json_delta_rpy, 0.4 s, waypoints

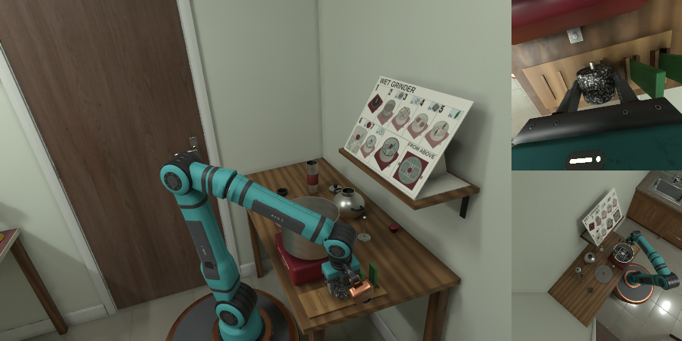R 461 -85 45, 1 13 -99, 93 36 6, 57. Camera 385 -924 926, -16 88 -45, 99 12 -12

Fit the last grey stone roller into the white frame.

{"arm": {"position": {"x": -5.0, "y": 18.5, "z": 148.4}, "rotation": {"roll": -0.4, "pitch": 0.7, "yaw": -1.1}, "grip": 0.43}}
